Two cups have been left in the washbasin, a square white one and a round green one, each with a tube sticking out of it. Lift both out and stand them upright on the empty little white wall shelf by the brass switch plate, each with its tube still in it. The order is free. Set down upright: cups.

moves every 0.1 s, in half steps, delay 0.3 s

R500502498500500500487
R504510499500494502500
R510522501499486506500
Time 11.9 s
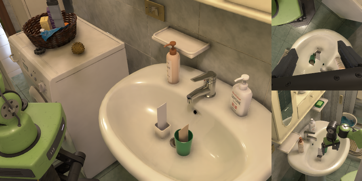C539 R433587458500600500511500599094e392542409

R520540503501474510500
R530558502500464514500
R536570499498454518500
R540576501497450520500
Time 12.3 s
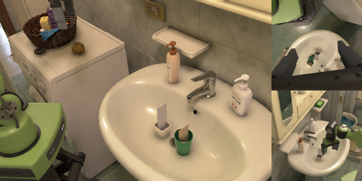C539 R435592458496600500501500600083e395543411

R540580501495448520500
R542582500493448519500
R542580500491446519500
R545580498490446517500
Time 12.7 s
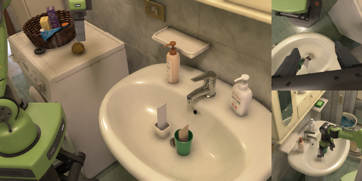C539 R443607459483598494467500594081e408547416

R545578498488448515500
R545578496486448514500
R545580496484448514500
R547580496482448512500
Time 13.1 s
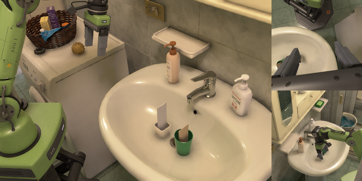C539 R453624459476595478434500575081e419556429

R549578496483448510500
R549578496481448508500
R551580495481448506500
R551580495479448503500
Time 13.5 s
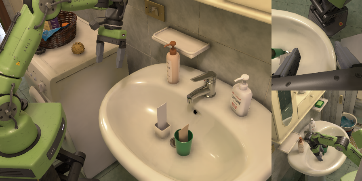C539 R463640458479588458411500545081e425571445

R553578493480448501500
R553580493480448499500
R554580491482446498500
R554582489482446496500
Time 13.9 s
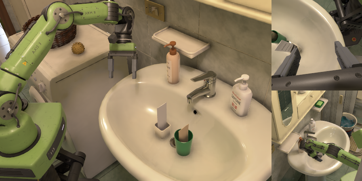C539 R474657457495580440400500508081e427589457

R552580487485446494500
R552580487487448494500
R546572488489452492500
R540564487491458493500
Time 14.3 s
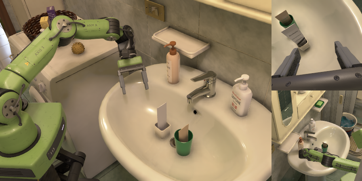C539 R484671455517572433403499475081e424601465

R530548490495468493500
R523536491499476496500
R513522494501486496500
R505510495
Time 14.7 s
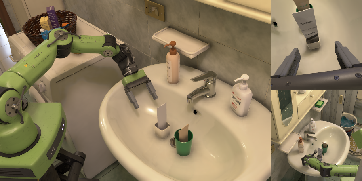C539 R493687453543565437418499443081e414619472

hold
R500500498
R500500498500500500500
R505510493
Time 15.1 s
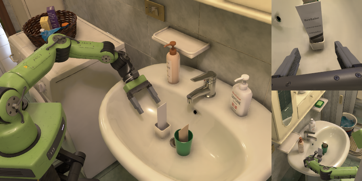C539 R495690452548564440422500438081e413622473

R513524481
R522540471
R529552464
R532554460
R532552458
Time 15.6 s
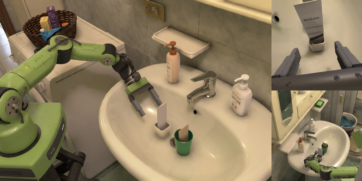C539 R498694449548564439422500438081e416626472

R527544461502498500500
R524538469
R519528476
R515522482
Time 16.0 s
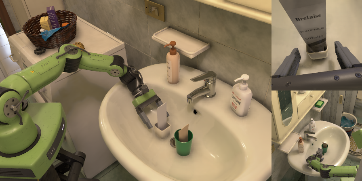C539 R504705441548564440422500438081e423634467

R508512487
hold
hold
R498500498500500500497
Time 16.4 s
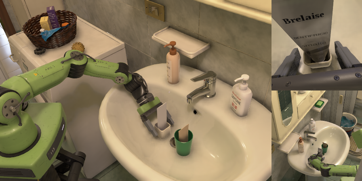C539 R508709437548564440422500437081e426637465

hold
hold
R498500500500500500497
R500500500500500500497
hold
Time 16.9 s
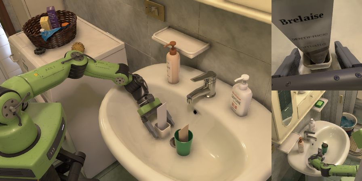C539 R508709437548564440422500437078e426637465

R498500498500500500497
hold
R498500498500500500497
hold
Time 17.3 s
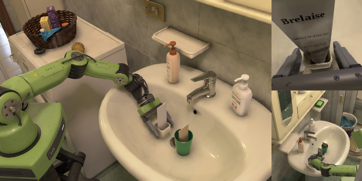C539 R508709437548564440422500437075e426637465

R500502498500500500497
hold
R498500498500500498497
hold
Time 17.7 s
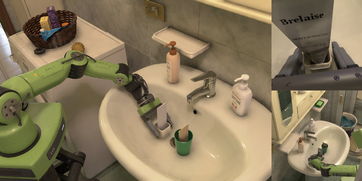C539 R508709437548564440422499437069e426637465

R498500500500500500497
hold
R500500500502500500497
hold
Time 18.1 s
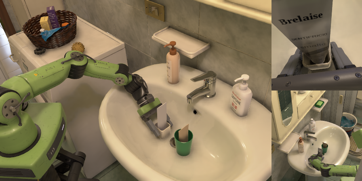C539 R508709437548564440422500437063e426637465

R498500498500500500497
R498502498
R498502498500500500497
R500502500500500500497
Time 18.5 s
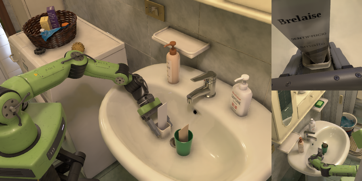C539 R508709437548564441422500437057e426637465

R500502500500500500497e506486499
Re512476498
R498502500500500500497
Re513484496
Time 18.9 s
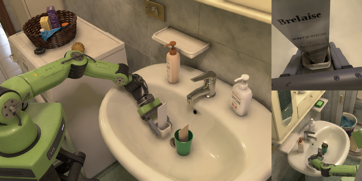C539 R508709437548564440422500437056e426637465

R498488500500496500500
R498470502498492500500
R497444510498482498500
R494426517498476498500
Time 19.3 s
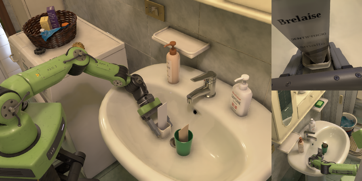C539 R508709437549564441423500437056e428632464

R486412528498470498500
R481406540498466498500
R475404549498464498500
R471406553500462500500
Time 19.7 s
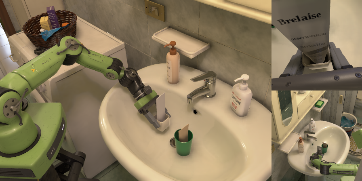C539 R507697440557563447432500427056e423624468

R470412557500462500500
R474412559500464500500
R477414564500464500500
R481416564500462500500
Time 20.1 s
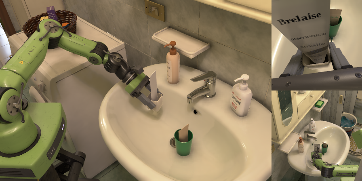C539 R501675452571562466457500410056e405603473

R485418567500462500500
R493418570500464500500
R498422574500462500500
R502426575500462498500
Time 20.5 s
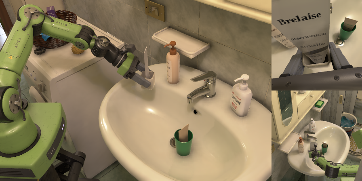C539 R497657466577562486483500401056e396588470

R506434575500462498500
R508440578500462498500
R510448574502466498500
R509456568502468500500
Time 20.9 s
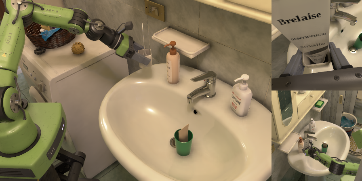C539 R497642482578562508510500401056e394578465

R509468552500474500500
R507478537500482500500
R503488521502490500500
hold
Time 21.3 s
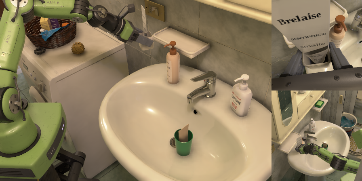C539 R500632496575562525532499405056e399574462

R498498500
hold
hold
hold
